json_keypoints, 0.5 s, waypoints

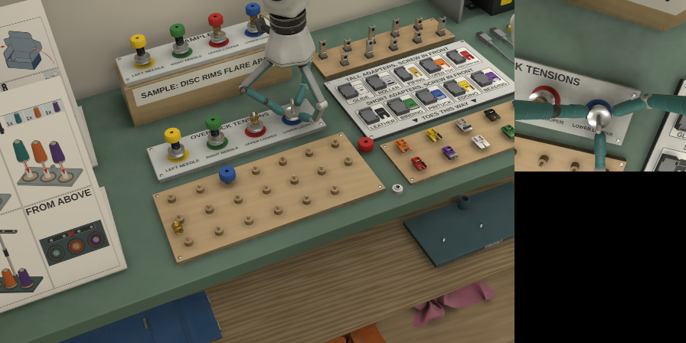R 169 -742 -5, 0 0 -100, -99 12 0, 34, tips 0 -23 166, 21 11 167, -21 12 167. Base. Camera 368 112 732, -10 -71 -70, -97 22 -9
{"arm": {"points": [169.5, -742.4, 114.7, 196.2, -745.2, -5.3, 142.7, -738.9, -5.3], "thumb": [0.0, -22.7, 166.3], "index": [20.5, 11.5, 166.9], "middle": [-20.6, 11.8, 167.1]}, "base": [0.0, 0.0, 0.000]}

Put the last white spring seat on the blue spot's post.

{"arm": {"points": [167.0, -736.2, 124.6, 195.5, -739.1, 4.6, 138.6, -732.5, 4.6], "thumb": [0.0, -24.4, 166.7], "index": [21.7, 12.6, 166.9], "middle": [-21.7, 12.6, 167.1]}, "base": [0.0, 0.1, 0.000]}
